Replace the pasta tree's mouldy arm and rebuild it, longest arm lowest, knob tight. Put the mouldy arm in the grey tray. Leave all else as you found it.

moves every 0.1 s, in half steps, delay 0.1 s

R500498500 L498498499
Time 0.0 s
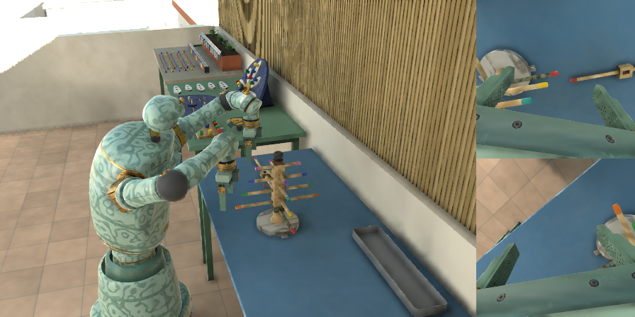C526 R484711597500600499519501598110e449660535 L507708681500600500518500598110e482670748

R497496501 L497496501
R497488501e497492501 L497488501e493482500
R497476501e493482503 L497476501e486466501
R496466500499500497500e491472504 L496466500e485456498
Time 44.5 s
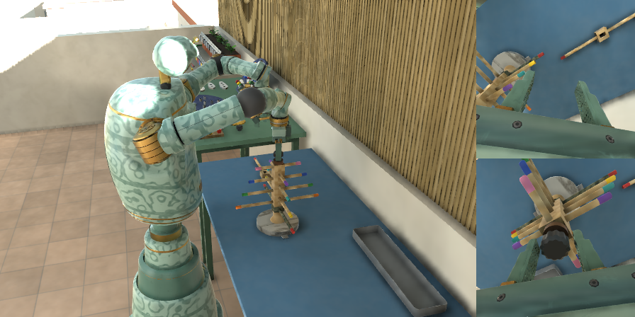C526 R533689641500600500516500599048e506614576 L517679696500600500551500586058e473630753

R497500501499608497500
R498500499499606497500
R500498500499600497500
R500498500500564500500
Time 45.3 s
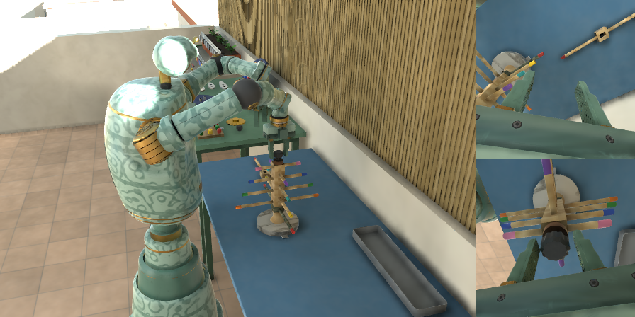C526 R533689641500600500595500532048e503609580 L517679696500600500551500586058e473630753

R498498499500500500460
R501500498500498500490
R500500500500492500490
R500500500500454500490
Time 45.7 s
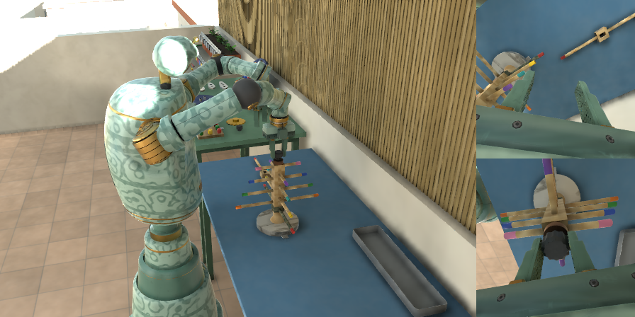C526 R532689641500600500595500532034e503608580 L517679696500600500551500586058e473630753

R500500500502414501500
R500500500502396501500
R500500500501392503500e516534482
R500500500502392504500
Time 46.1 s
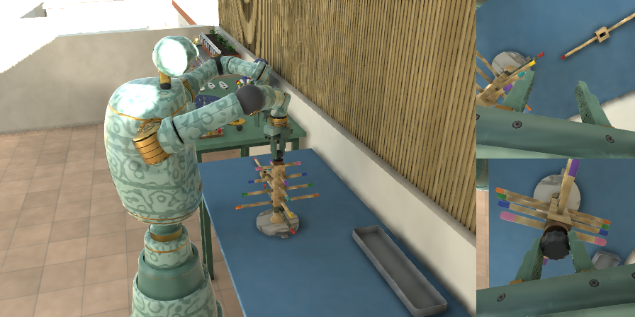C526 R532689641501600500565499576034e505613577 L517679696500600500551500586058e473630753

R500500500501392506500
R502500501500392504500
R502498501500392504500
R501498503500392504500
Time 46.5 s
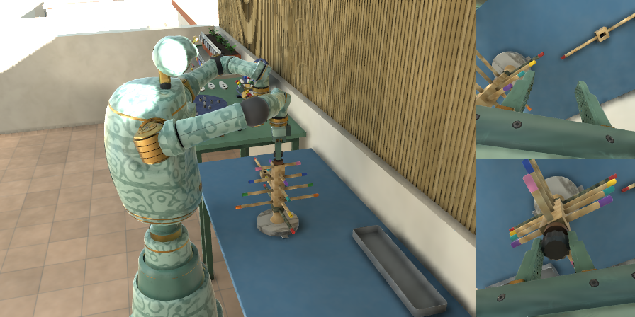C526 R532689641501600501490499600034e508621573 L517679696500600500551500586058e473630753

R501498503501390503500
R501498503501392503500
R500498504501394503500
R500498504501392503500
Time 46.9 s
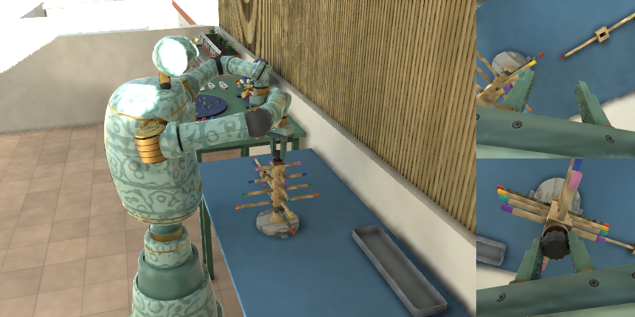C526 R532689640500600500422500562034e510629572 L517679696500600500551500586058e473630753

R500498504502392504500
R498498503501390506500
R497498505501390506500
R497498505501390506500
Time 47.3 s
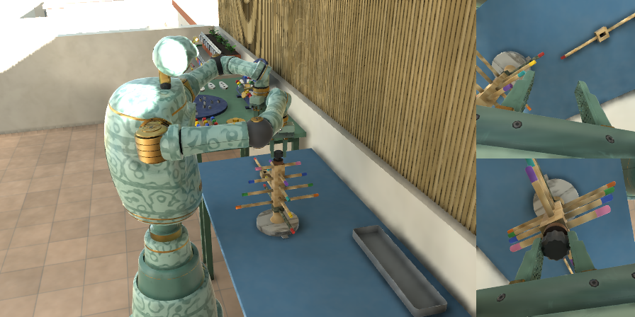C526 R532689640501600500401501487034e511637571 L517679696500600500551500586058e473630753

R497498505501392506500
R495498504501394506500
R495496504499392506500
R495496504499390506500
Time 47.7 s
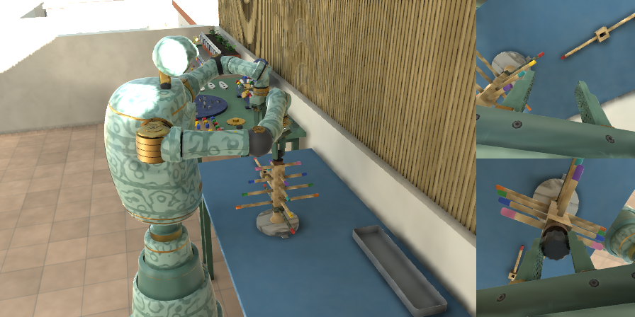C526 R533689640501600500441501419034e511645572 L517679696500600500551500586058e473630753

R495496504499392506500
R495496504498392503500
R496496502498392503500
R494496501498390503500
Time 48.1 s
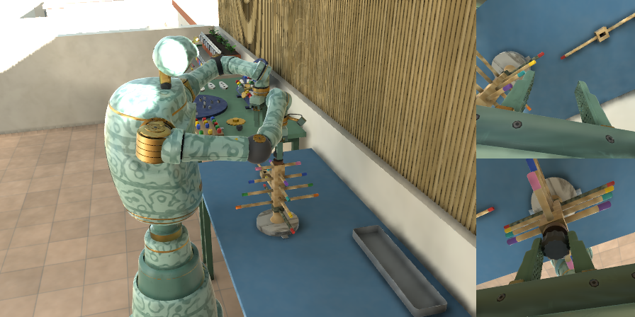C526 R533689640501600500518500402034e510652573 L518679696500600500551500586058e473630753

R494496501498392503500e498506508
R494496501498390503500e500496504
R496496500499392502500e501496503
R496496500499392502500e502496501
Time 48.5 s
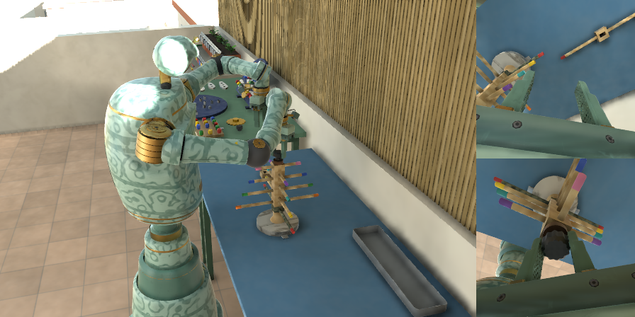C526 R532689640501600500584500445034e509655575 L518679696500600500551500586058e473630753

R496496500498392503500
R497496501498392503500
R497494501499398502500
R497490501499438502500
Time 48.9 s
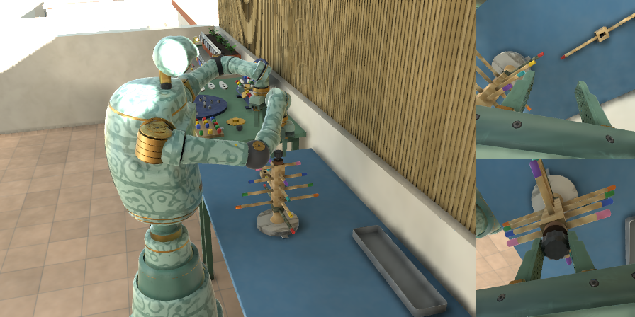C526 R532689640501600500597499524034e508658576 L518679696500600500551500586058e473630753

R498486499499476502500
hold
R497496501
hold
